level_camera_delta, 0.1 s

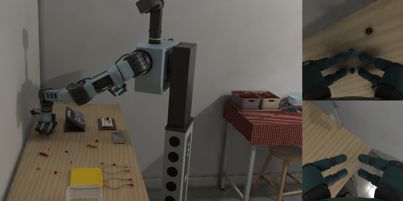R -200 681 2359, -32 91 28, 66 0 75, 21, tips 19 -19 109, 19 18 109, -19 18 109, -19 -18 109. L -512 771 1848, -3 100 1, 25 0 97, 24, tips 19 20 109, 19 -20 109, -19 -20 109, -19 20 109. Base. Camera 765, 2 29 96, 100 -6 0

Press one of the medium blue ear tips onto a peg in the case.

R500500500t500500500i500500500m500500500r500499500 L499497500500500500501t500500500i500499500m500499500r500501500
